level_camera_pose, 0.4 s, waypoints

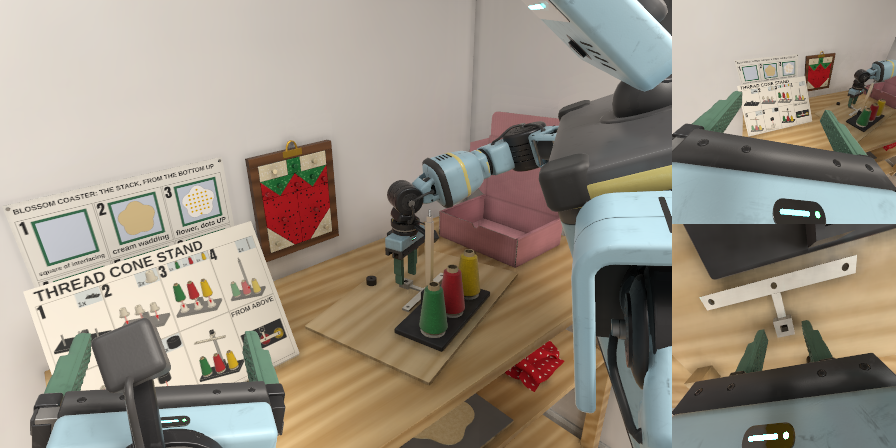R 133 590 1001, 0 100 -1, -63 -1 -77, 49. L -141 215 274, -32 7 95, 92 27 29, 110. Base. Camera 633, -3 40 92, 100 8 0
R533648500500600499437499423049 L465554318468507595592527529110 B500500500

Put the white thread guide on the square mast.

R533652500500600499437499423002
